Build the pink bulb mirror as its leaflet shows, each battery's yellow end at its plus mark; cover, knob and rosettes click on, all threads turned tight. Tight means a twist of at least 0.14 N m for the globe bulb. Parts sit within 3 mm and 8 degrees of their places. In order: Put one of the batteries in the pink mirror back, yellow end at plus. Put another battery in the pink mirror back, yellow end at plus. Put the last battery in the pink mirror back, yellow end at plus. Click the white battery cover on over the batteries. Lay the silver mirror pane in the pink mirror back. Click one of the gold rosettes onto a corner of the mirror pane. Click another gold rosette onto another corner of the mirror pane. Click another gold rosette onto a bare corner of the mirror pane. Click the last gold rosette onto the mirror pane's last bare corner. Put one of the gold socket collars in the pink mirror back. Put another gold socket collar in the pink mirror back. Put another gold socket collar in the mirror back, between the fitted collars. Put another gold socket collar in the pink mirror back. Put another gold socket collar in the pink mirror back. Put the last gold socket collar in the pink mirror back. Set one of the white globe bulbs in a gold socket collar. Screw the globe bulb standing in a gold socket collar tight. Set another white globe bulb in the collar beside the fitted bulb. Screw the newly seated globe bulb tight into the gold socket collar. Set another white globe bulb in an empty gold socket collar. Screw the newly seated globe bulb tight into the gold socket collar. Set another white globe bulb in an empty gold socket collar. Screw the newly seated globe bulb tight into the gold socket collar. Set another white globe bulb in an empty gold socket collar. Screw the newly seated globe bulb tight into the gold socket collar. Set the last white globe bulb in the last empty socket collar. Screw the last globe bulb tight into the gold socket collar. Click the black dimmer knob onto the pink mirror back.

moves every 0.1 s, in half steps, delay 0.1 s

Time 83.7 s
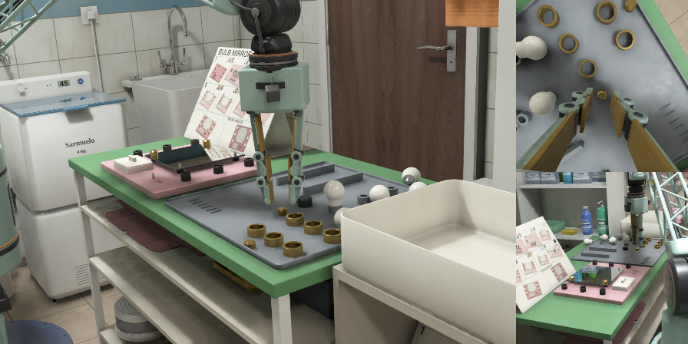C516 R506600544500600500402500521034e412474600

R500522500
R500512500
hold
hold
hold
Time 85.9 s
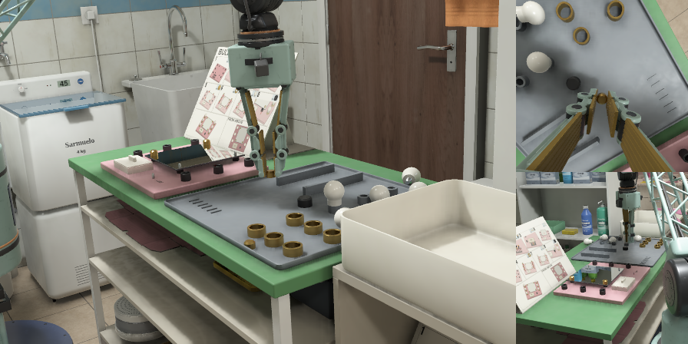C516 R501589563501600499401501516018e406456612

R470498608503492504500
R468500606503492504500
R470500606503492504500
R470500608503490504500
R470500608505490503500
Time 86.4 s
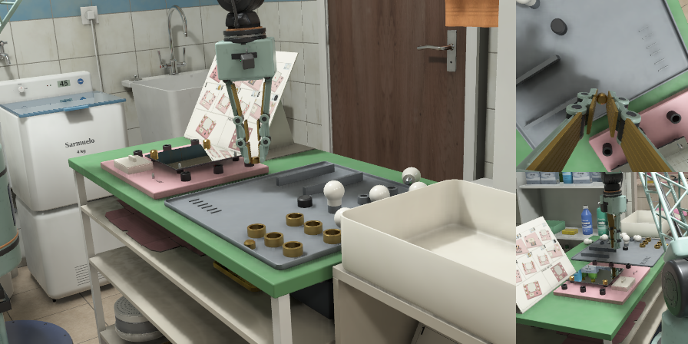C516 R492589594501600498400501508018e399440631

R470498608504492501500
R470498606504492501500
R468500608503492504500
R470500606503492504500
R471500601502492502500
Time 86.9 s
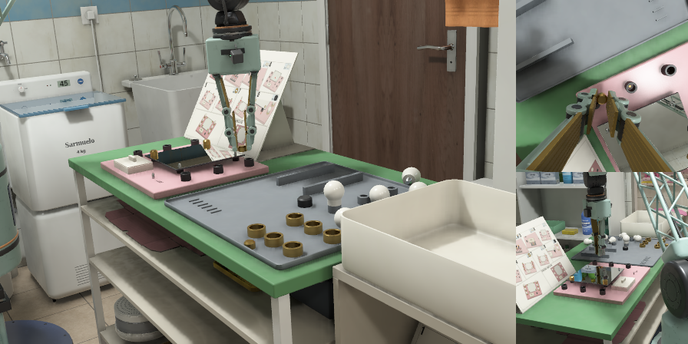C516 R485589620501600499400501501018e395432643

R475502590502492502500
R482512567504494501500
R491522538505496503500
R497520515
R498512502
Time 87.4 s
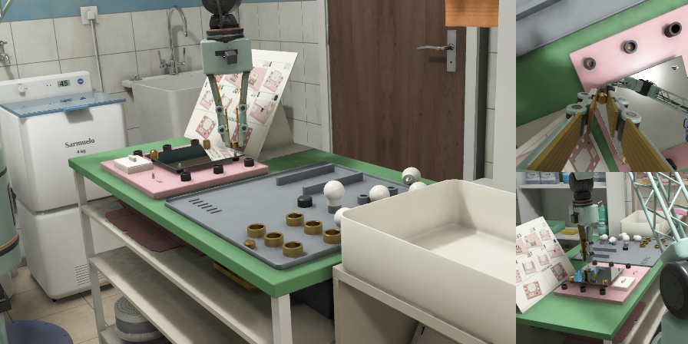C516 R480592638500600500400500495018e394429654

R500506498
hold
hold
hold
R502500500
R502502500
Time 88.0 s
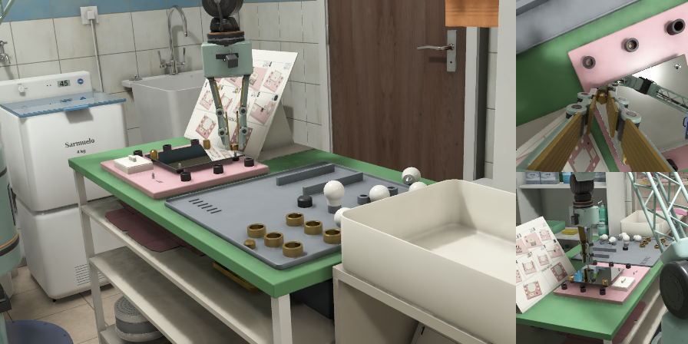C516 R480593638500600500400500495018e394429654

R502506500
R500510500
R500510500
R500510500
R500510500
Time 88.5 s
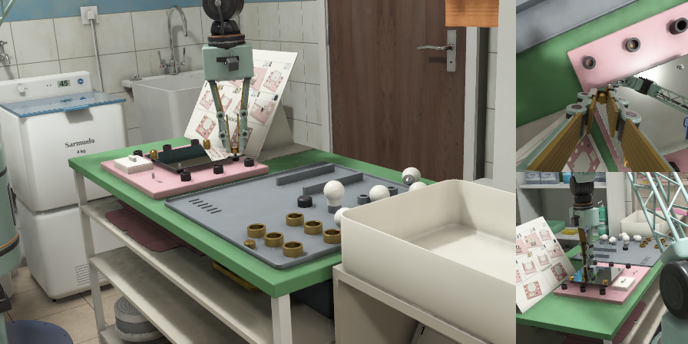C516 R480595638500600500400500495018e396430653

R500510500
R500512500
R500516500
hold
hold
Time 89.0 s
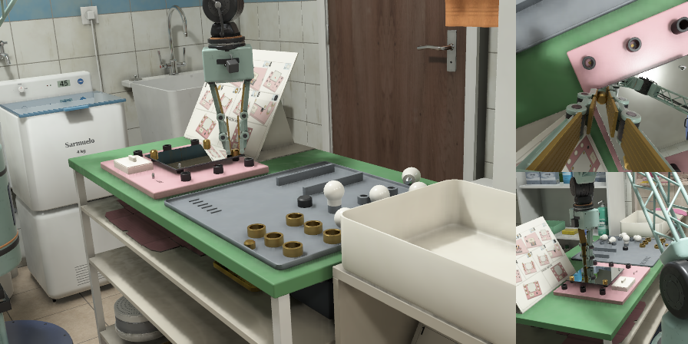C516 R481596638500600500400500495018e396431653

R500510500
R500506500
R500502500
R500498500
hold
hold
R500498500500500500511
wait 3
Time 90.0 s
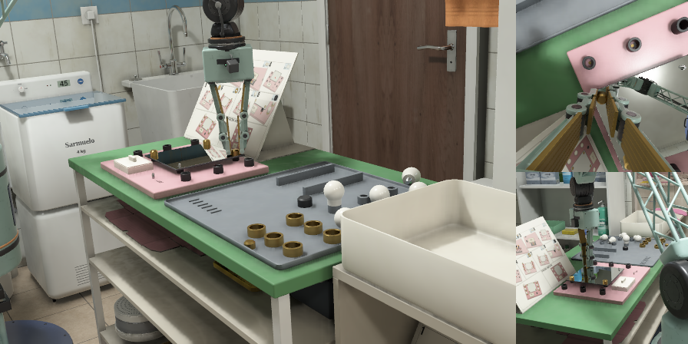C516 R481596638500600500400500495022e396431653

hold
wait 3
R500482500
R501466496500502500516
R505460473500512498500
R509470443500524500500
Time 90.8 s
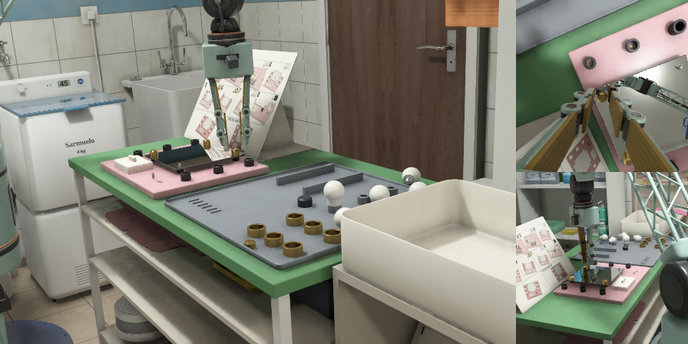C516 R481591637500600500400500497035e393428653

R514484414500534502500
R517494399500540500500
R519502390500542500500
R517502391498542500500
R519502390498544500500
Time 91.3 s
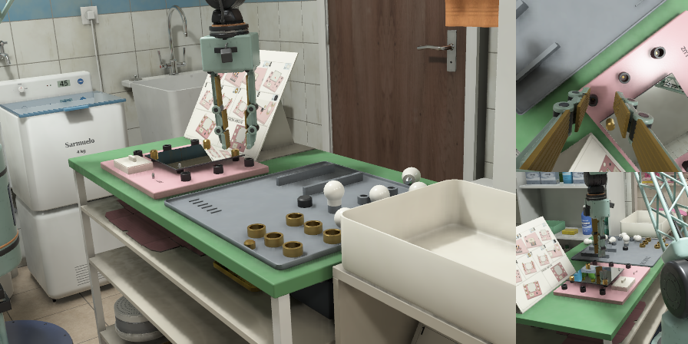C516 R484588616500600501403500526046e394431642

R518502393498544498500
R517500391498544498500
R518502393496542499500
R519502390496542499500
R517500391496542499500
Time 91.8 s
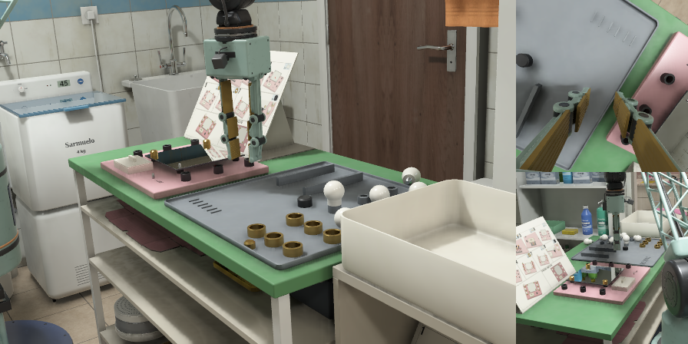C516 R489588587499600501421499562046e397440626

R518500393498544498500
R518502393498544498500
R518502393496542499500
R519502390496542499500
R520502392496542499500
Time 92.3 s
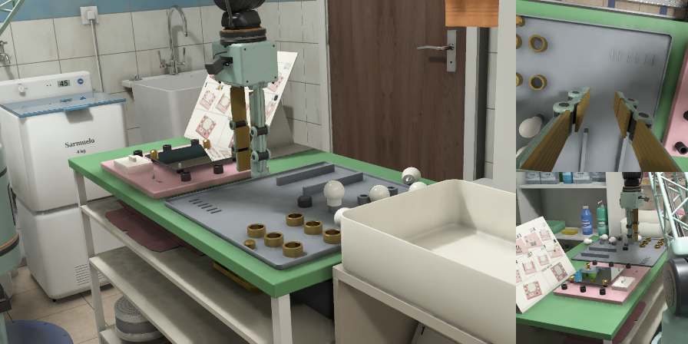C516 R493587559499600501452498587046e401452610

R519502390498544498500
R518502393498544498500
R518502393496542499500
R520504392496542499500
R520504394495542497500
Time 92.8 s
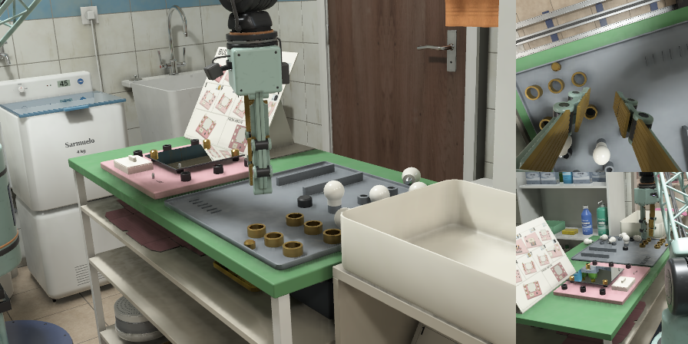C516 R497587530499600501489498599046e405470593

R519512400497540496500
R516520415498534498500
R512536447498520498500
R506546480
R504532499496500499500
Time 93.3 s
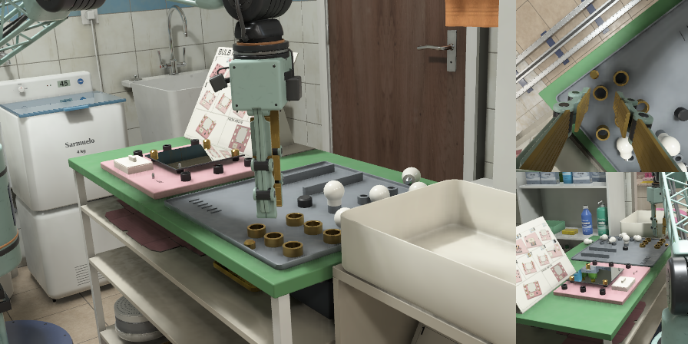C516 R501591507499600502521498598046e409495579

R502518502
hold
hold
hold
hold
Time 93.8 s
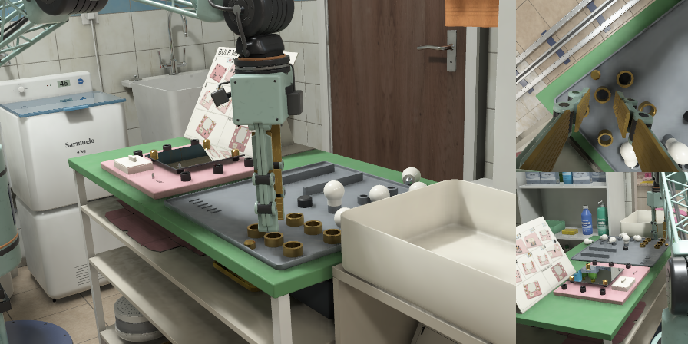C516 R501596507500600500521500598046e409495579

R502512502
R502524502
R502534502
R500532500
R500524500
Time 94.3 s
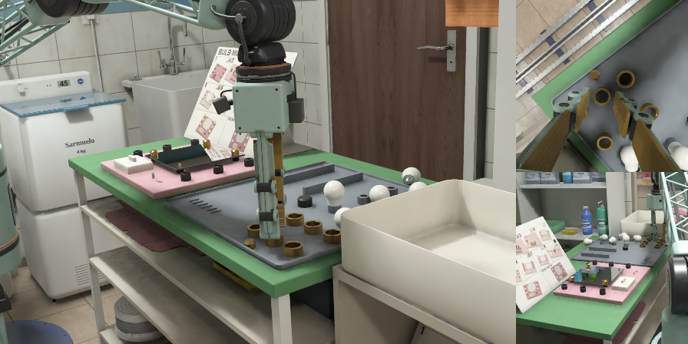C516 R501601507500600500521500598046e410497579

R500512500
R500502500
hold
hold
R500500500500500500479
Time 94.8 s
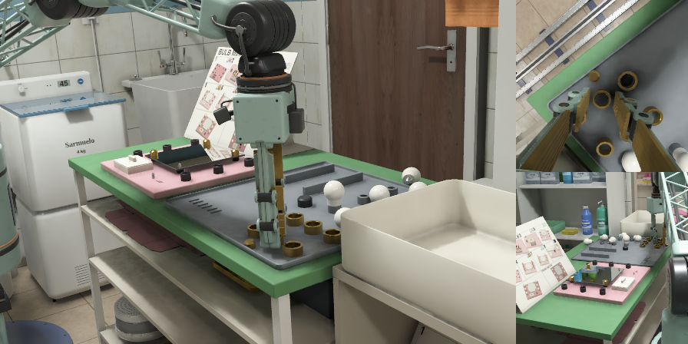C516 R501603507500600500521500598046e410497579

hold
hold
hold
hold
hold
hold
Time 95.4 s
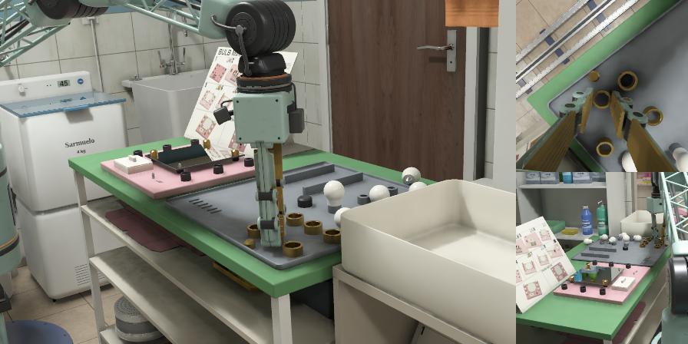C516 R501603507500600500521500598032e410497579

hold
R500482500
R505466503
R522464520
R538486537
R533516532
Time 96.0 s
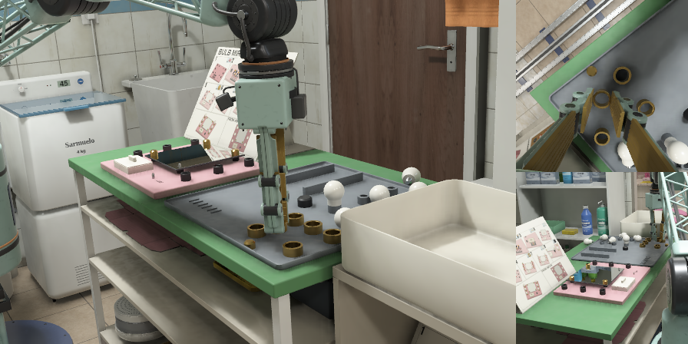C516 R504597510501600500521500598032e410496580

R515536515
R503534504
R500516500502500498511
R500502500
hold
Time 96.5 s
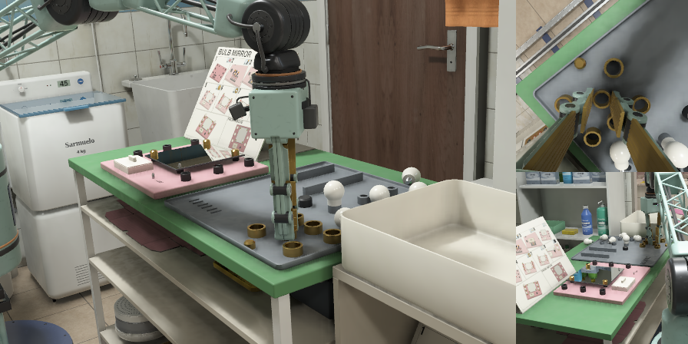C516 R507603513500600500521500598035e414500582

hold
hold
hold
R500482500
R498464498500496500483
R486456492500478500500
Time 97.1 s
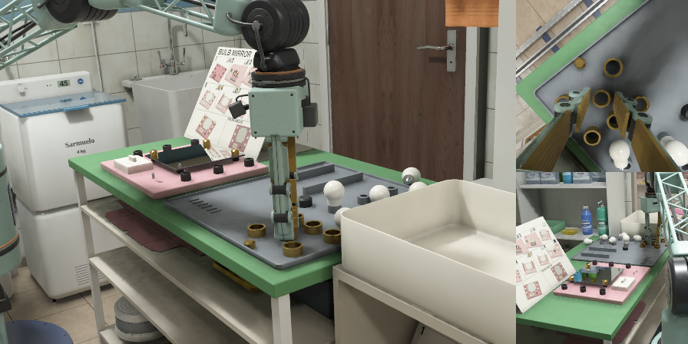C516 R507600513500600500520500598043e413498582

R475466485500458500500
R462478481500442500500
R455490478500434500500
R455494476500432500500
R459498479500436502500
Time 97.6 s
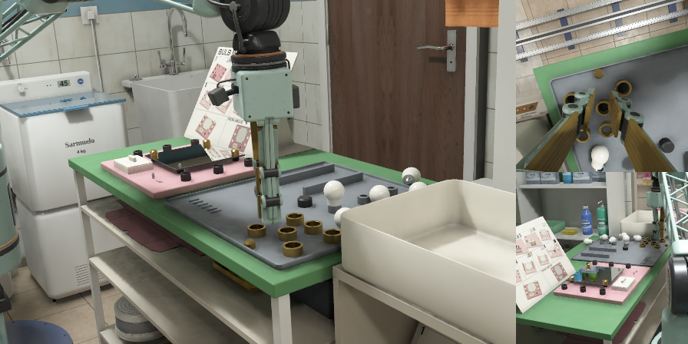C516 R499595509501600500476500597027e408489581

R469504486500452502500
R480514490500470500500
R489516494500486500500
R496508499
R500504502
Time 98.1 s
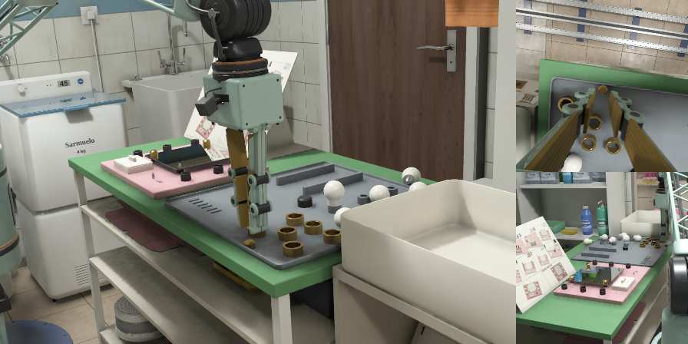C516 R493596506501600500446500584027e403485579

hold
hold
hold
R500510500
R500520498
R500530498
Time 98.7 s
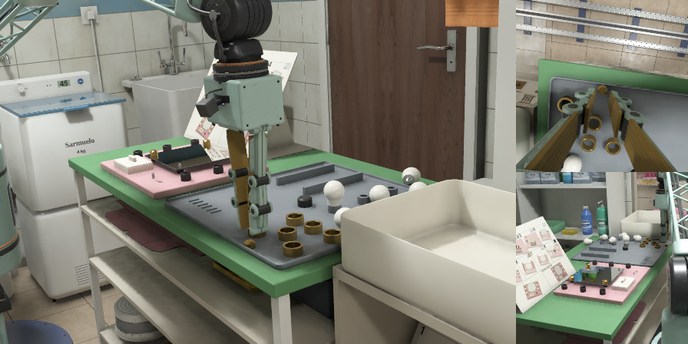C516 R493598506500600500446500584027e404486579

R500530500
R500524502
R500512500
hold
R500500500
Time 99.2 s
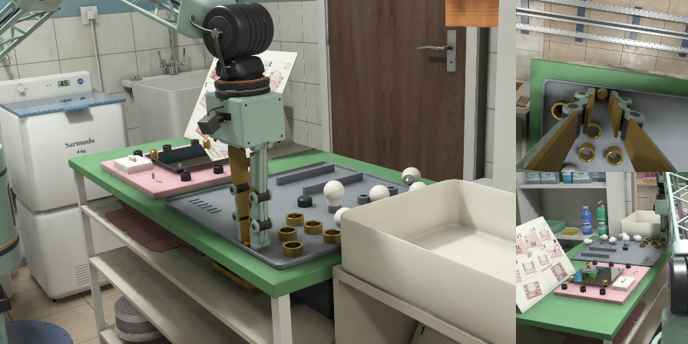C516 R493604506500600500446500584027e405488578

R500500500500500500482
hold
hold
hold
hold
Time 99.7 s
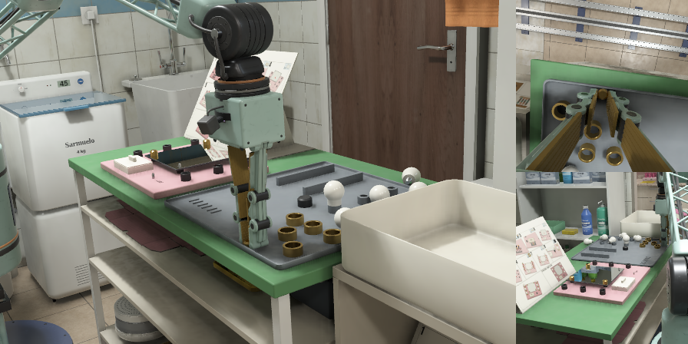C516 R493604506500600500446500584018e405488578

hold
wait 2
R500482500
R500462502
R498436509
R492430520500498502500
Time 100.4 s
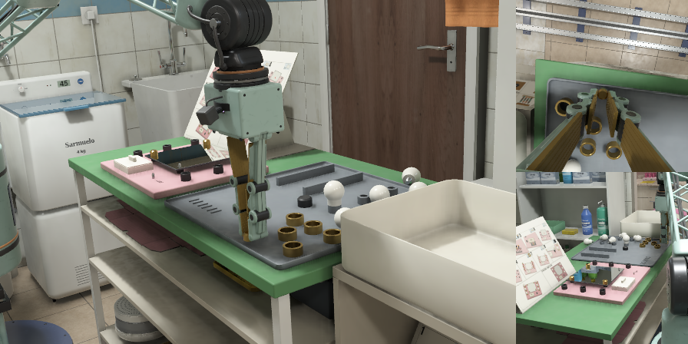C516 R493597506501600500446501584018e403484579

R480444553500496502500
R467470584500494502500
R459490602500494502500
R457494604500492502500
R459496606503492504500
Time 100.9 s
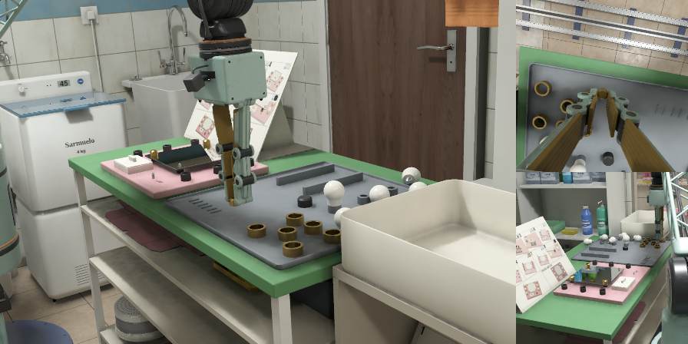C516 R486589524501600498443502582018e398464590

R459498604505494503500
R459498604505494503500
R459498604505492503500
R459498606503492504500
R459500604503494504500
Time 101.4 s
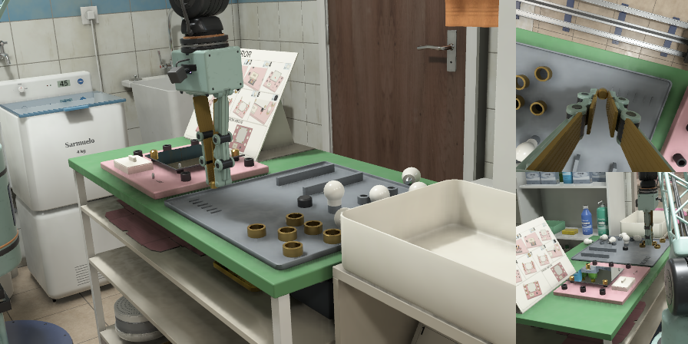C516 R475589552502600498437502578018e390443606

R459500604505494503500
R461500603505492503500
R461500603505492503500
R461498603503494504500
R459498604503494504500
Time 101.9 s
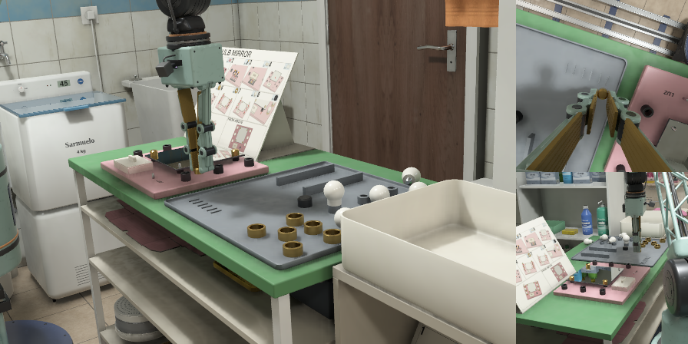C516 R464589582501600498432502574018e383428625

R459500606505492503500
R459500604505492503500
R463500601505494503500
R462500597503494504500
R466502588502494502500
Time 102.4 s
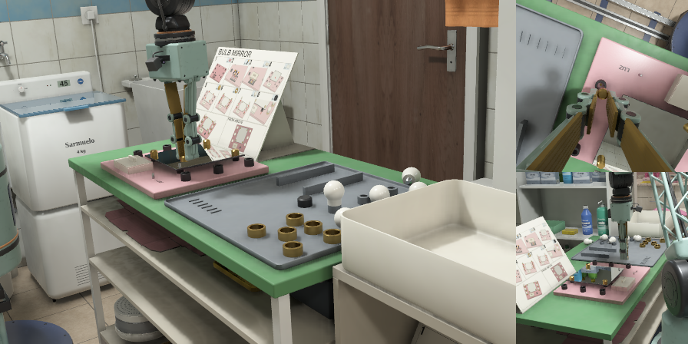C516 R454589607501600498428502570018e378420637

R476512564
R487520537504498501500
R497522515
R501512504
R502504500
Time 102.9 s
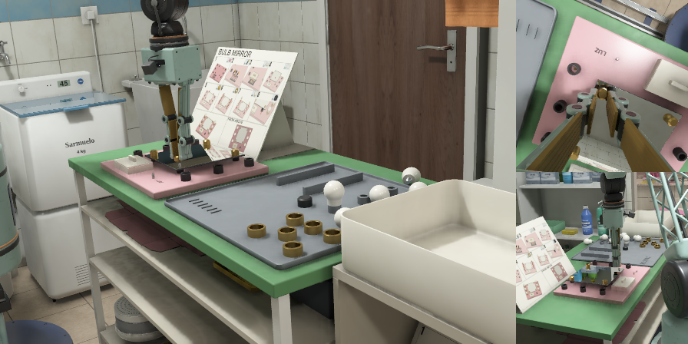C516 R449592619500600499426501568018e376418644

hold
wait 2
R500502500
R502504500
R502506500
R500508500
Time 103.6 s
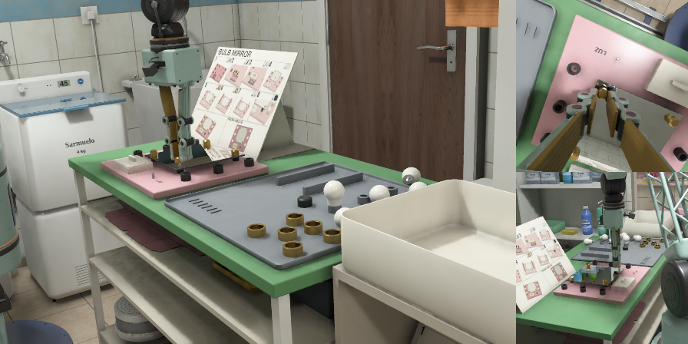C516 R450593619500600500426500568018e377418643

R500510500
R500512500
R500512500
R500510500
R500512500
